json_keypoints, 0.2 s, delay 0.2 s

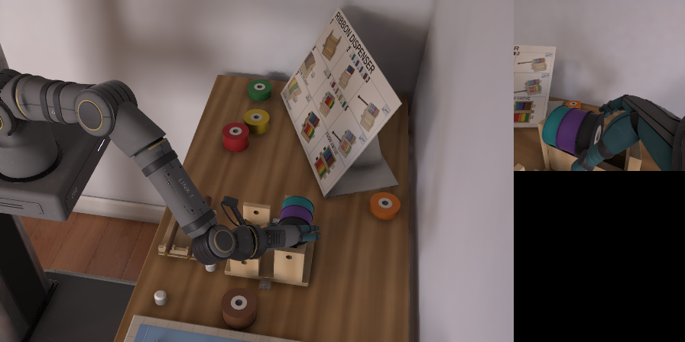R 654 -49 87, 13 72 -68, 98 -1 18, 81, tips 13 -9 104, 18 88 105, 4 88 106. Base. Camera 724 -825 1024, -13 70 -70, 98 18 0
{"arm": {"points": [639.1, -135.9, 169.1, 604.8, -48.9, 78.6, 703.9, -49.7, 96.3], "thumb": [12.6, -9.4, 103.6], "index": [17.8, 87.9, 104.6], "middle": [3.9, 87.6, 105.6]}, "base": [0.0, 0.0, 0.000]}

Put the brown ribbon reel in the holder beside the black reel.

{"arm": {"points": [622.1, -142.4, 227.4, 587.9, -73.4, 122.6, 686.9, -70.9, 140.1], "thumb": [12.7, -8.5, 103.7], "index": [17.4, 87.6, 105.3], "middle": [4.1, 88.5, 105.5]}, "base": [0.0, -0.1, 0.000]}
